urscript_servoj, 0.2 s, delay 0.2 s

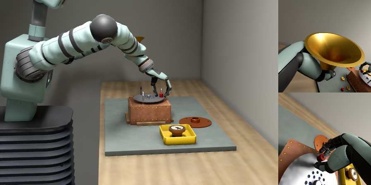R joints 123 53 -108 108 -134 80 -96, 570 -118 959, 4 3 -100, 94 -34 3, 23, tips 12 22 105, 20 57 105, 6 58 106. L joints 17 75 13 106 141 -56 50, 498 304 1078, 0 -95 -31, -100 0 0, 28, tips 13 -19 104, 20 -59 105, 6 -60 105. Torso joints 186. Base. Camera 349 -1661 1363, 8 97 -25, 100 -9 -1
servoj([2.1406, 0.9297, -1.8809, 1.8771, -2.3345, 1.4029, -1.6686]) # right
rq_move(181) # right
set_thumb([0.012, 0.022, 0.105]) # right
set_index([0.020, 0.057, 0.105]) # right
set_middle([0.006, 0.058, 0.106]) # right
servoj([0.2916, 1.3094, 0.2334, 1.8523, 2.4525, -0.9840, 0.8720]) # left
rq_move(168) # left
set_thumb([0.013, -0.019, 0.104]) # left
set_index([0.020, -0.059, 0.105]) # left
set_middle([0.006, -0.060, 0.105]) # left
set_torso([0.186])
set_base([0.000, 0.000, 0.0000])

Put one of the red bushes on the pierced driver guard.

servoj([2.1489, 0.9336, -1.8783, 1.8763, -2.3255, 1.4069, -1.6783]) # right
rq_move(170) # right
set_thumb([0.012, 0.019, 0.105]) # right
set_index([0.020, 0.059, 0.105]) # right
set_middle([0.006, 0.060, 0.106]) # right
servoj([0.2913, 1.3103, 0.2338, 1.8525, 2.4531, -0.9843, 0.8727]) # left
rq_move(214) # left
set_thumb([0.014, -0.032, 0.101]) # left
set_index([0.020, -0.053, 0.104]) # left
set_middle([0.005, -0.053, 0.103]) # left
set_base([0.000, 0.000, -0.0001])
